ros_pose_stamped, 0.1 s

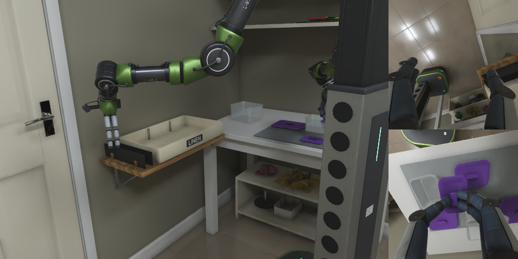R 243 -425 143, 1 0 -100, 98 19 1, 8, tips 0 -11 145, 12 14 146, -12 14 146. L 444 622 238, 3 1 -100, 96 -29 2, 126, tips 0 75 145, 12 -74 147, -12 -74 147. Base. Camera -619 1040 598, 77 -57 -30, -60 -80 -4
right_pose: {position: {x: 0.2428, y: -0.4247, z: 0.1426}, orientation: {x: 0.638, y: 0.770, z: 0.003, w: 0.003}}
right_gripper: {position: 0.0082}
right_thumb: {thumb_x: 0.0000, thumb_y: -0.0110, thumb_z: 0.1446}
right_index: {index_x: 0.0115, index_y: 0.0143, index_z: 0.1460}
right_middle: {middle_x: -0.0115, middle_y: 0.0143, middle_z: 0.1460}
left_pose: {position: {x: 0.4441, y: 0.6217, z: 0.2379}, orientation: {x: 0.802, y: 0.597, z: 0.016, w: 0.003}}
left_gripper: {position: 0.1261}
left_thumb: {thumb_x: 0.0000, thumb_y: 0.0752, thumb_z: 0.1454}
left_index: {index_x: 0.0115, index_y: -0.0741, index_z: 0.1465}
left_middle: {middle_x: -0.0115, middle_y: -0.0741, middle_z: 0.1465}
base: {forward: 0.0000, left: 0.0000, turn_left: 0.000}

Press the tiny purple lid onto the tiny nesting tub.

right_pose: {position: {x: 0.2457, y: -0.4241, z: 0.1424}, orientation: {x: 0.638, y: 0.770, z: 0.001, w: 0.002}}
right_gripper: {position: 0.0000}
right_thumb: {thumb_x: 0.0000, thumb_y: -0.0012, thumb_z: 0.1406}
right_index: {index_x: 0.0115, index_y: 0.0057, index_z: 0.1428}
right_middle: {middle_x: -0.0115, middle_y: 0.0066, middle_z: 0.1439}
left_pose: {position: {x: 0.4472, y: 0.6225, z: 0.2362}, orientation: {x: 0.803, y: 0.596, z: 0.014, w: 0.002}}
base: {forward: -0.0350, left: -0.0084, turn_left: -0.016}
